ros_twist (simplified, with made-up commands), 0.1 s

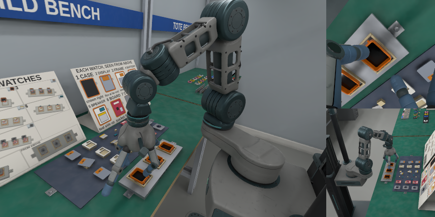R 388 185 860, 0 0 -100, 100 -3 0, 54, tips 0 -37 158, 124 0 138, 0 36 158, -124 0 138. Base. Camera 161 519 1253, 38 -82 -42, -88 -46 9

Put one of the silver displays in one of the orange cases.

twist: {linear: {x: 0.058, y: 0.025, z: 0.001}, angular: {x: 0.00, y: 0.00, z: 0.00}}
gripper: {position: 0.046}
thumb: {thumb_x: 0.000, thumb_y: 0.044, thumb_z: 0.000}
index: {index_x: 0.000, index_y: 0.000, index_z: 0.000}
middle: {middle_x: 0.000, middle_y: -0.053, middle_z: 0.002}
ring: {ring_x: 0.000, ring_y: 0.000, ring_z: 0.000}
cmd_vel: {linear: {x: 0.000, y: 0.000}, angular: {z: 0.00}}
